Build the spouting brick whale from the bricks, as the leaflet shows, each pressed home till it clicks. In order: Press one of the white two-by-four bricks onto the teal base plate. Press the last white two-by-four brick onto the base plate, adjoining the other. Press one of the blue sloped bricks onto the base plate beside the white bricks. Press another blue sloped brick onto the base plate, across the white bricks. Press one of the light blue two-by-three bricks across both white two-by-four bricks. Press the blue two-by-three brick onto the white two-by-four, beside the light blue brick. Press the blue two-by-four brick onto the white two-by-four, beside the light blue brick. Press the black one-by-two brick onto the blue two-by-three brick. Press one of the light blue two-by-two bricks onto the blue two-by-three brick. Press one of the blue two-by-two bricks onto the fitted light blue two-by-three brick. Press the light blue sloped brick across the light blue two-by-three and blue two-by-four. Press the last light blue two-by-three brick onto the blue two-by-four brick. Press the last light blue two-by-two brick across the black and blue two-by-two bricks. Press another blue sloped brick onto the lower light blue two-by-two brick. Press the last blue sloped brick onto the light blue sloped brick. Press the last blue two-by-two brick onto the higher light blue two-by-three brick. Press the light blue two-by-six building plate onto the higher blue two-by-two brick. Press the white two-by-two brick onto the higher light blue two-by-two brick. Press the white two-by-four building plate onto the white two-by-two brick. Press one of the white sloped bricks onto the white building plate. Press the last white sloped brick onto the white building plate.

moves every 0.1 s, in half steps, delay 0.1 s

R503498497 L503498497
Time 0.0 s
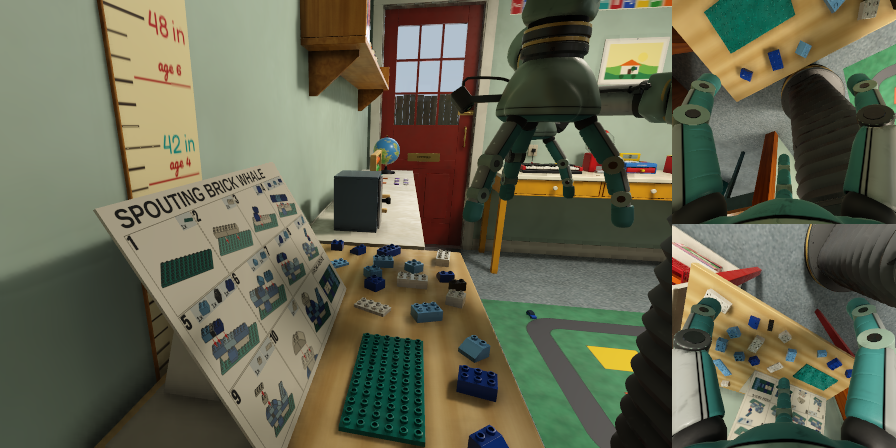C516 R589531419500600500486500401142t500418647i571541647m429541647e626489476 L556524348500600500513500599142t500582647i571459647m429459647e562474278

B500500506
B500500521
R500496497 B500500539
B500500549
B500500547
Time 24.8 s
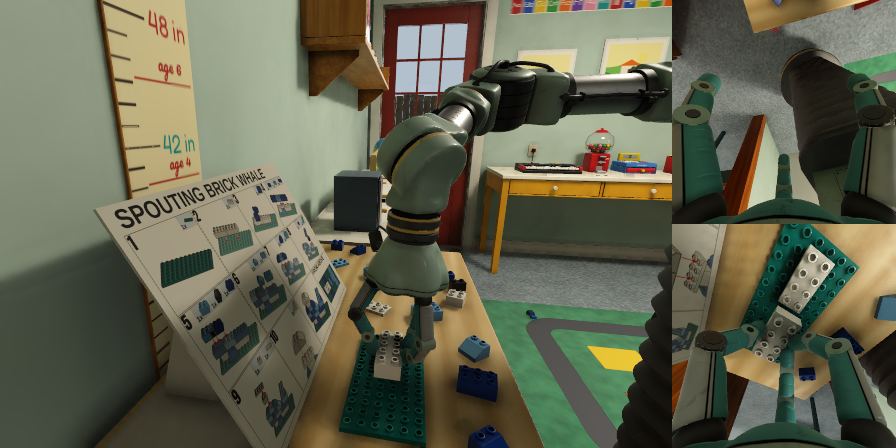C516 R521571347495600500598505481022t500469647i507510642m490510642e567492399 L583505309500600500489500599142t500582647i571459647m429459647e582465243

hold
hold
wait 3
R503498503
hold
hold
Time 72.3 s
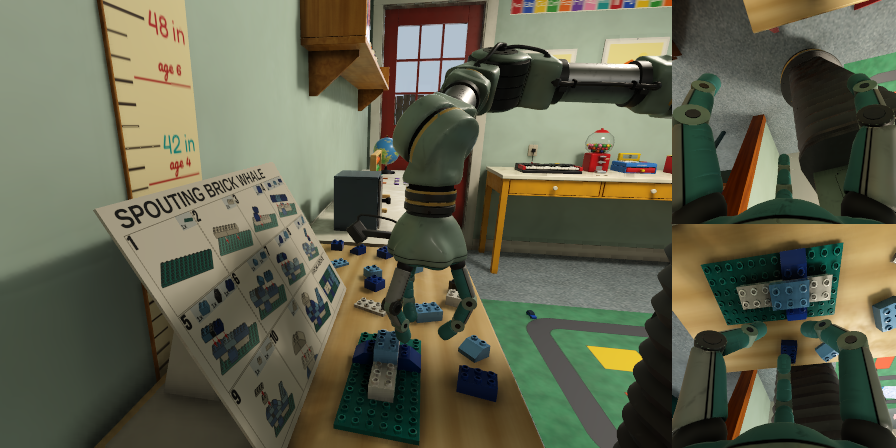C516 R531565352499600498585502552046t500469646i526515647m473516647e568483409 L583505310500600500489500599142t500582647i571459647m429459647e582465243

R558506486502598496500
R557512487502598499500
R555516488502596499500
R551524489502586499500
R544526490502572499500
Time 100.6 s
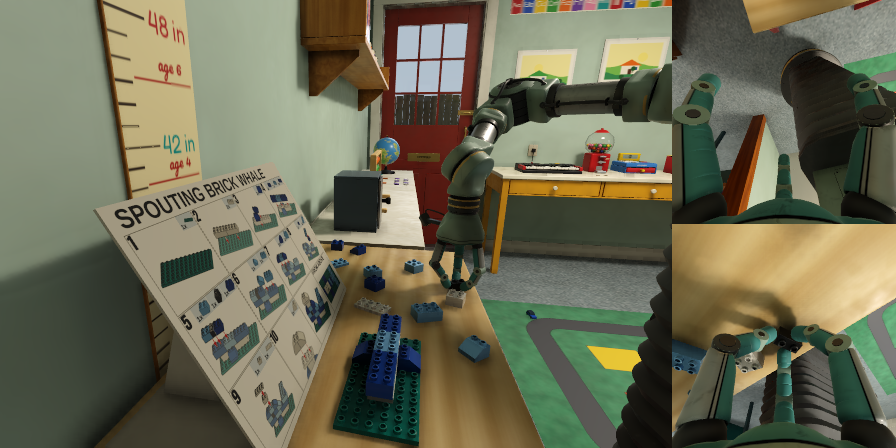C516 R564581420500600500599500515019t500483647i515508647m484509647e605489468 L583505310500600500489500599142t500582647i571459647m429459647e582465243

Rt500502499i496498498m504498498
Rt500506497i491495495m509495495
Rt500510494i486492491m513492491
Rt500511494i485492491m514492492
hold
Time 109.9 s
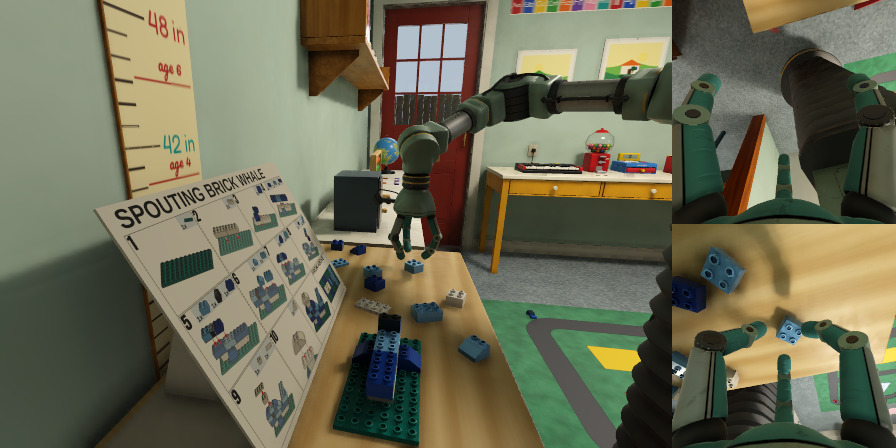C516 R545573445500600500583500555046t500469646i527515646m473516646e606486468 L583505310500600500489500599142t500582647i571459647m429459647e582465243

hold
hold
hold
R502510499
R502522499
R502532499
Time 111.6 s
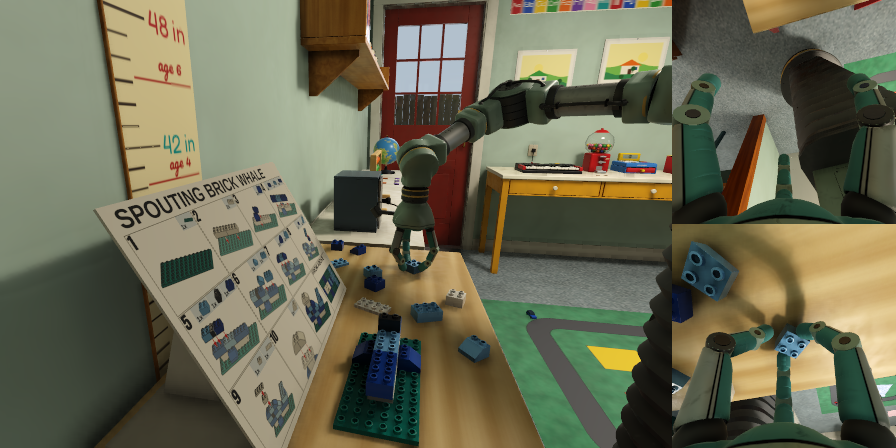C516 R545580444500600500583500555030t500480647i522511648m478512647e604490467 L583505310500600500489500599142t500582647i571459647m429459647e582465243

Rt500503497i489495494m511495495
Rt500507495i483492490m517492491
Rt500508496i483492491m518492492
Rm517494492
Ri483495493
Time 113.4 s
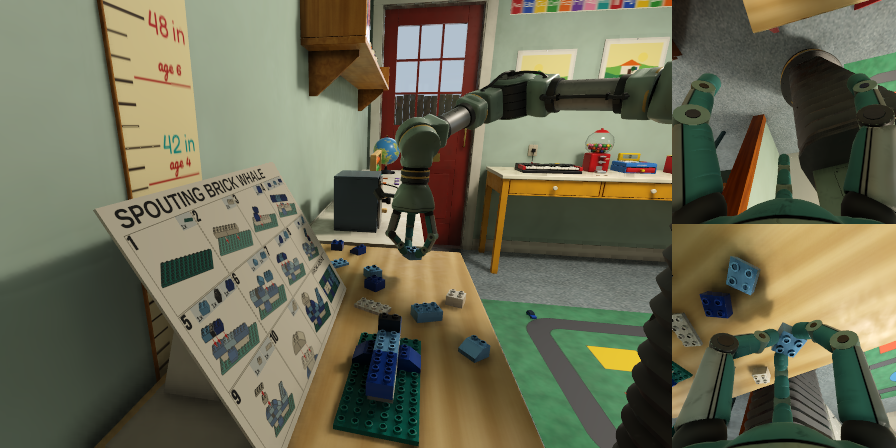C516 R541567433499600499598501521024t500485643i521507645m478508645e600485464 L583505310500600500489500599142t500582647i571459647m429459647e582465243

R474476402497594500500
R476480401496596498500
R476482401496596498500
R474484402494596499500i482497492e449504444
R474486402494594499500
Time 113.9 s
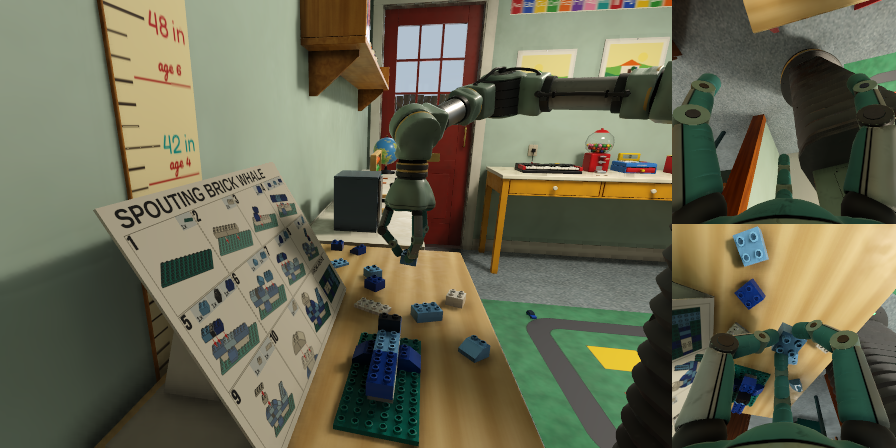C516 R535563413499600497588500453024t500485643i521507645m479508645e590485454 L583505310500600500489500599142t500582647i571459647m429459647e582465243

R471488402494594499500
R473490401496596498500
R474492402495596497500
R474494402495596497500
R475494407495592497500m518496492
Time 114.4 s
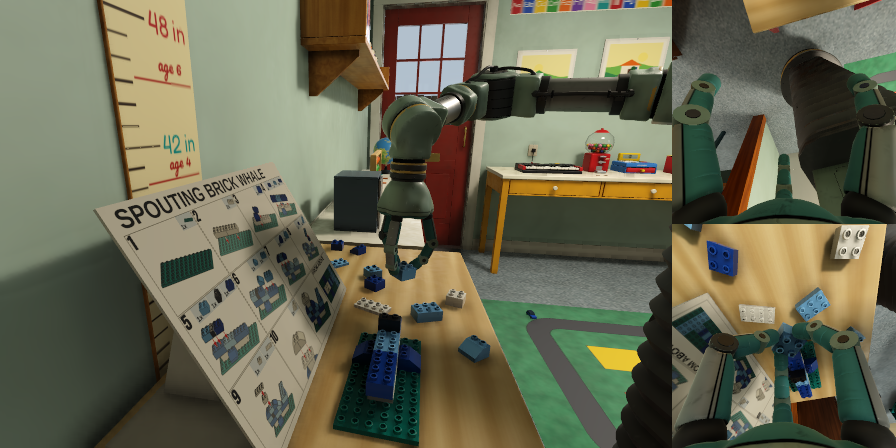C516 R529561392497600495537496407024t500485643i520507645m478508645e580488441 L583505310500600500489500599142t500582647i571459647m429459647e582465243

R476496411495586497500
R479498424496574498500
R483500439496560498500
R491504461497540500500
R495504478497524500500
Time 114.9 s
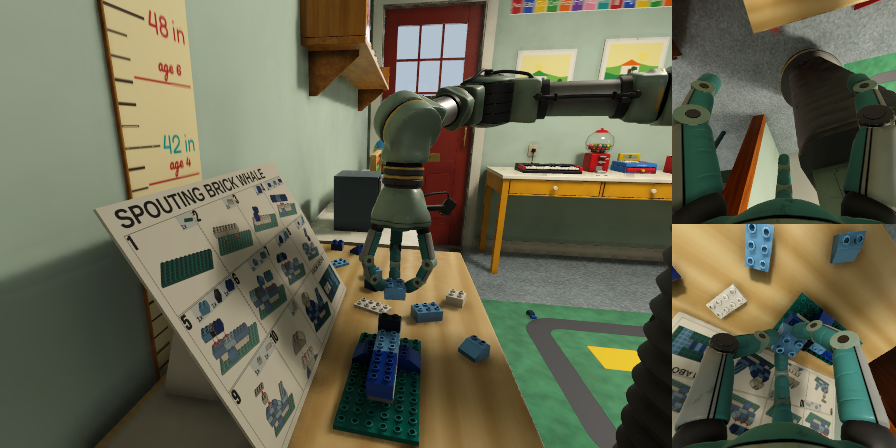C516 R524561375497600494481493402024t500485643i520507645m478508645e574491429 L583505310500600500489500599142t500582647i571459647m429459647e582465243

R500504490
Rt500503498
R503498500500502500500
hold
R503496500
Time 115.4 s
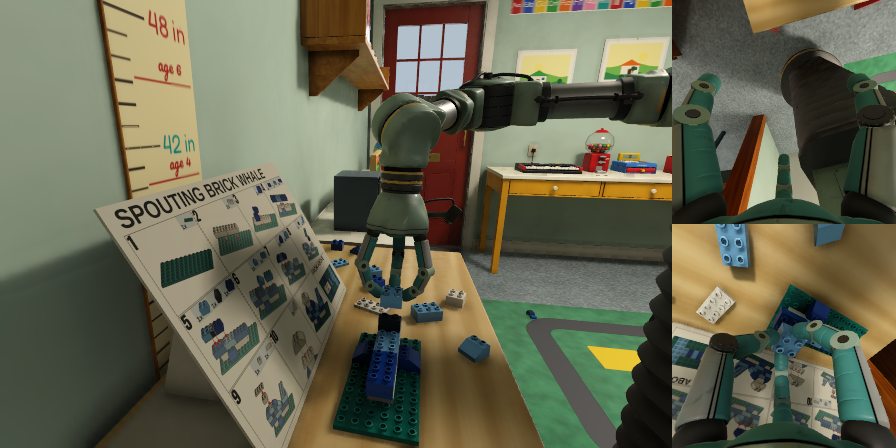C516 R523562373496600493474492404024t500485643i520507645m478508645e573492428 L583505310500600500489500599142t500582647i571459647m429459647e582465243

Rt500503499
R503500500
R503504500497498500500
R503514500
R503520500m518497492
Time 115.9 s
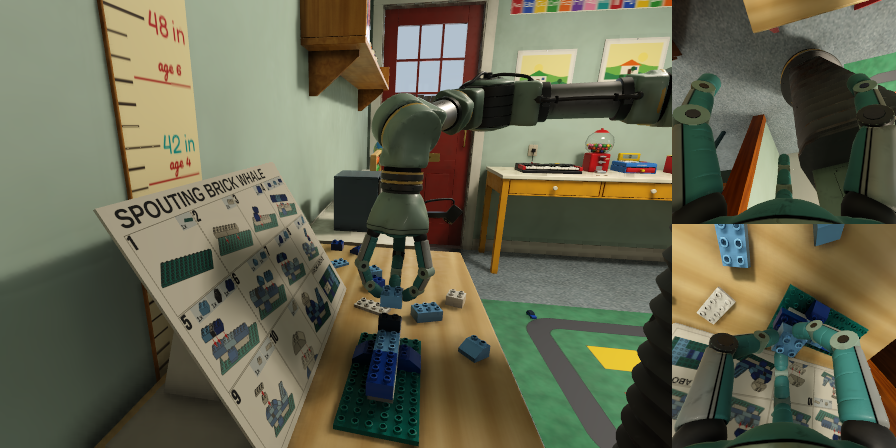C516 R523563373496600492474492404024t500485643i520507645m478508645e574493428 L583505310500600500489500599142t500582647i571459647m429459647e582465243

R502522499
R502520496
R502516496
R503512497i482497493
R502508499
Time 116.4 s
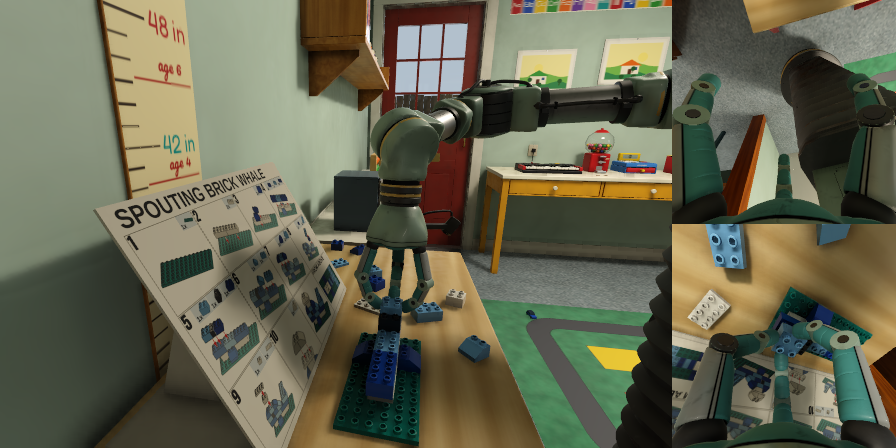C516 R523568373497600492474491404024t500485643i520507645m479508645e573496427 L583505310500600500489500599142t500582647i571459647m429459647e582465243

R502506499
hold
Ri481497492
R503498500
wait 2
R502502499
R503506497499500498500
R503508497
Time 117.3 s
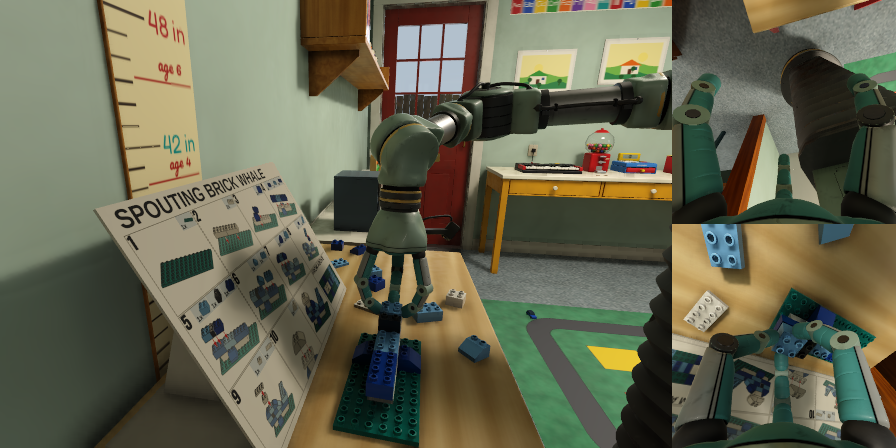C516 R523569373497600492474491404024t500485643i520507645m479508645e573496427 L583505310500600500489500599142t500582647i571459647m429459647e582465243

R502510499m518497493
R502514499
R502516499
Ri482498493
hold
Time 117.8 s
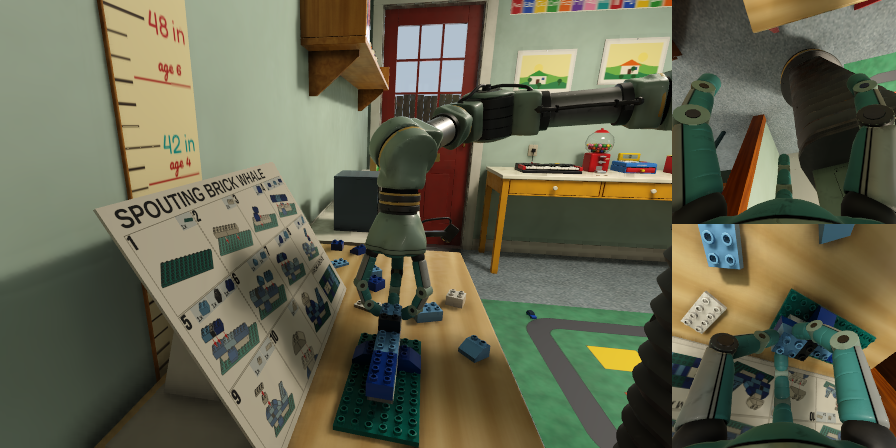C516 R523570373497600491474491404023t500485643i520507645m479508645e573497427 L583505310500600500489500599142t500582647i571459647m429459647e582465243

hold
R503504497t500501500i491498497m509498497
R503498497t500499500i499500500m501500500
R503496497t500498500i501501500m499501500
Rt500497500i502502500m498502500
R504496499t500497500i503502500m497502500
R504494499t500492501i504505500m495505500
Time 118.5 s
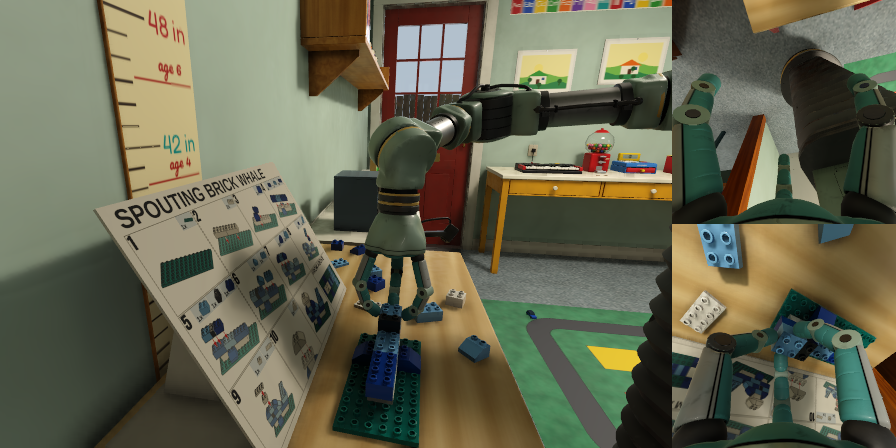C516 R523570372497600491475491404030t500482643i523508645m476509645e573497427 L583505310500600500489500599142t500582647i571459647m429459647e582465243

R503490500t500490502i504506501m495506501
R503488500t500491503m498505501
R501480502t500493502i501503501m500503501
R501472502i501502501
R501464507501496502500t500498501
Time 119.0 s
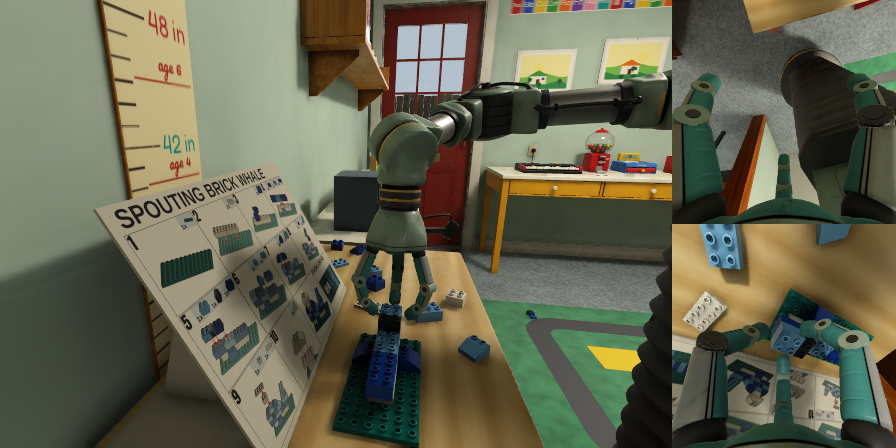C516 R523567372497600491474491404045t500470646i527514646m473515646e573496427 L583505310500600500489500599142t500582647i571459647m429459647e582465243

R501462520503488500500t500499501
R500472557504468502500
R496484593506450501500
R494494619507436502500
R493500627507430502500
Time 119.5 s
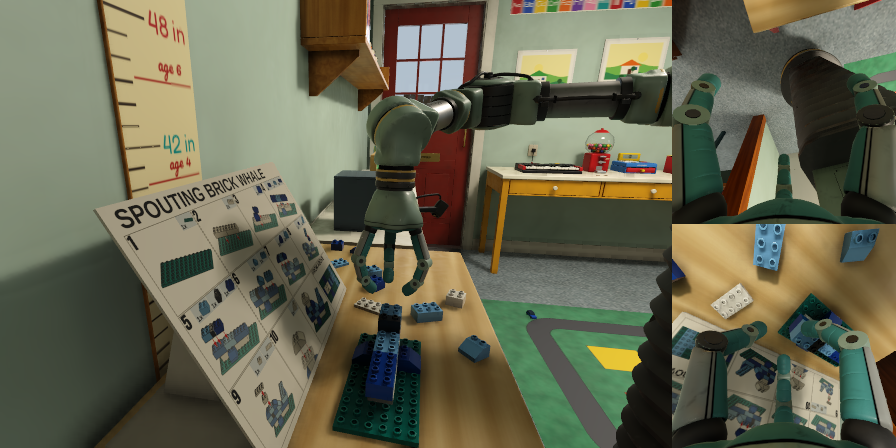C516 R522563385498600494499494400046t500469647i527515647m473515646e576491434 L583505310500600500489500599142t500582647i571459647m429459647e582465243

R493506627507428502500
R493510627507428502500
R495516626508430501500
R494522622507432499500
R497530606506440501500
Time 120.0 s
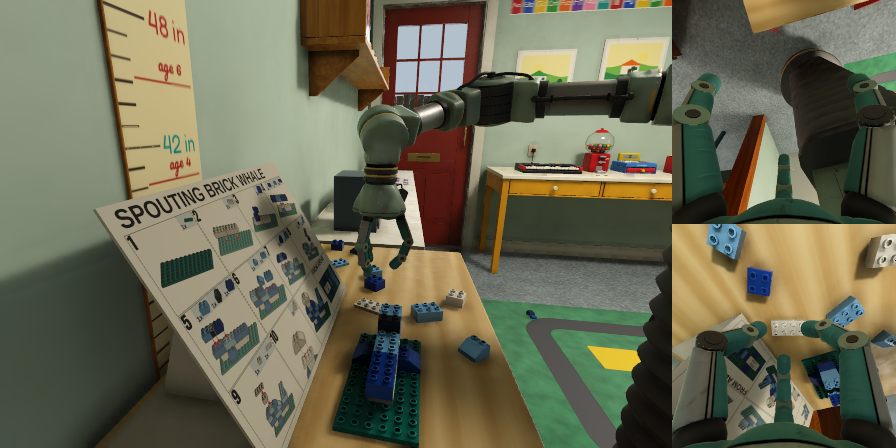C516 R520566413500600498549498413046t500469647i527515647m473515646e582490445 L583505310500600500489500599142t500582647i571459647m429459647e582465243

R496536586504450499500
R499534555503468500500
R501526530503482500500
R503514510
R503506503
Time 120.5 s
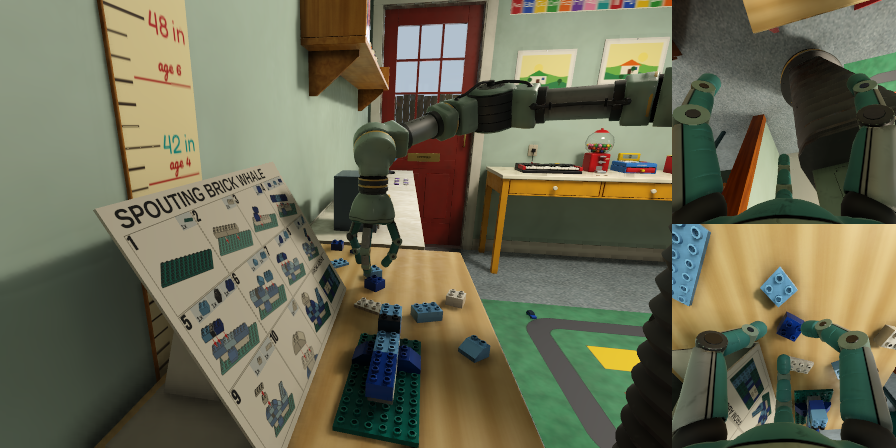C516 R520572425500600500568500427046t500469647i527515647m473515646e584493447 L583505310500600500489500599142t500582647i571459647m429459647e582465243

hold
hold
hold
R503510497
R503522497
R503532497
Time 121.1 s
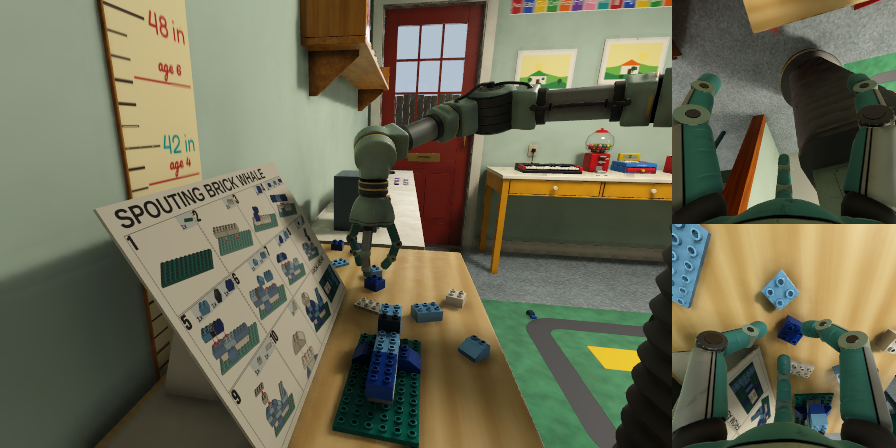C516 R520575425500600500568500427046t500469647i527515647m473515646e584494447 L583505310500600500489500599142t500582647i571459647m429459647e582465243

R502530499
R502524499
R502514499
R503506497
hold
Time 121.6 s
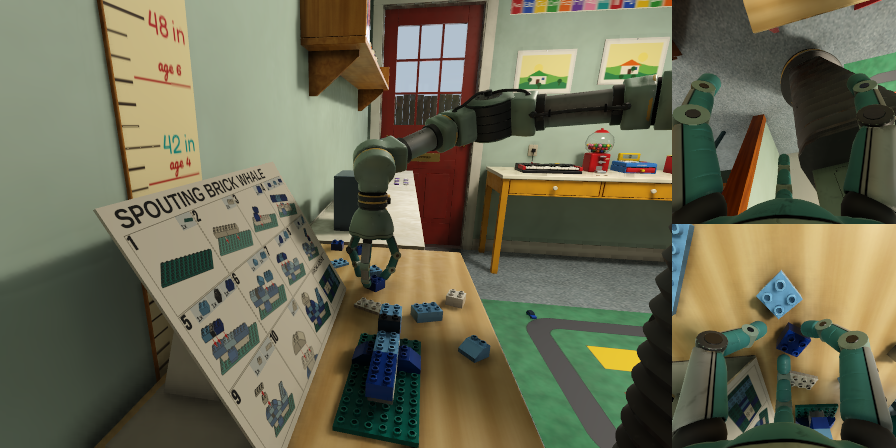C516 R520580425500600500568500427046t500469647i527515647m473515646e584498446 L583505310500600500489500599142t500582647i571459647m429459647e582465243

hold
Rt500505500i496498500m503499500
Rt500513500i489495500m510495500
R503498500i489495500
Rt500511500i489494500m510494500
Ri500501500m499501500
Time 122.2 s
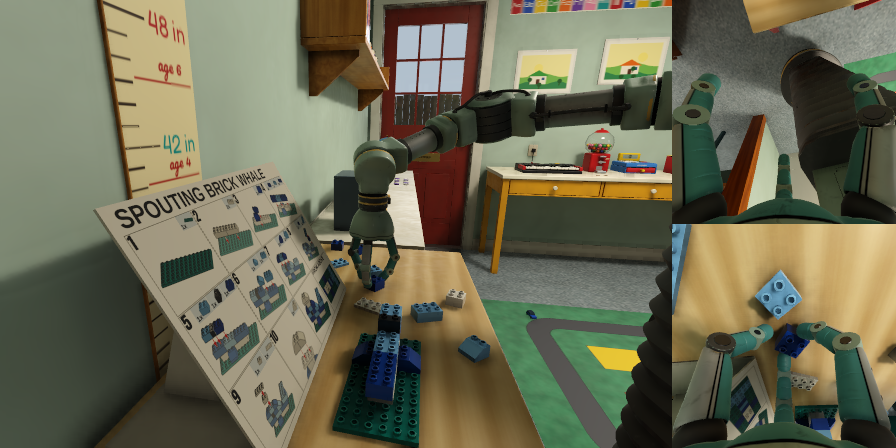C516 R520580425500600500568500427030t500481647i521512648m478512647e584498446 L583505310500600500489500599142t500582647i571459647m429459647e582465243

Rt500502498i493497496m506498497
Rt500505496i487494493m513494494
Rt500510494i481490490m519490491
Rt500510495i480491491m520491491
hold
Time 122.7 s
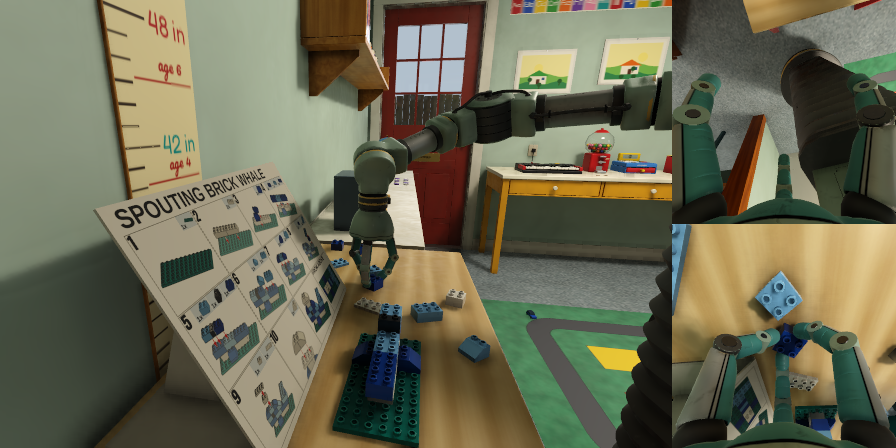C516 R520580425500600500568500427024t500487644i520508646m478510646e584498446 L583505310500600500489500599142t500582647i571459647m429459647e582465243

Rt500508496i481493491
hold
hold
hold
R503488497
R502476496
